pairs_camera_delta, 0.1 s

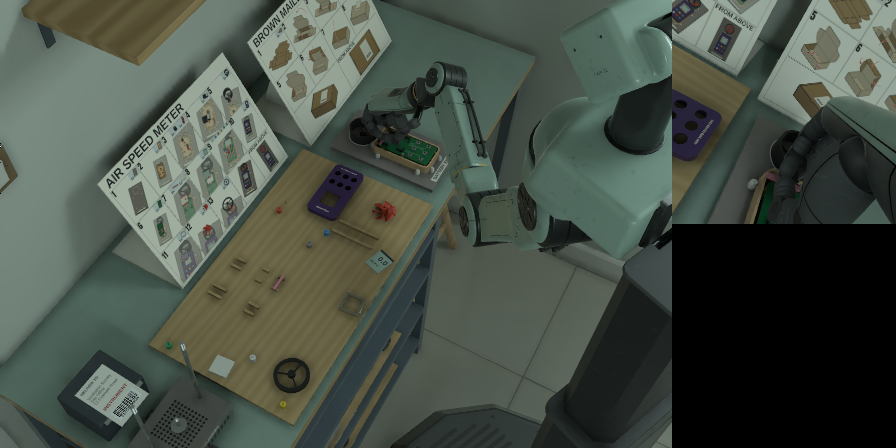R 110 -197 1938, -3 64 77, -80 -48 36, 0, tips 22 46 129, 25 65 130, 8 54 78, -14 51 69. Base. Camera 2288, -1 -59 -81

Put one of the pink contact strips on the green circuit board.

position x=+12 y=-11 z=+12 rotation rx=+0.1 ry=+0.0 rz=-0.1 thumb thumb_x=+0 thumb_y=+3 thumb_z=-2 index index_x=+0 index_y=-3 index_z=-2 middle middle_x=+0 middle_y=+0 middle_z=+0 ring ring_x=+0 ring_y=+0 ring_z=+0 | base forward=+0 left=+0 turn_left=+0.0
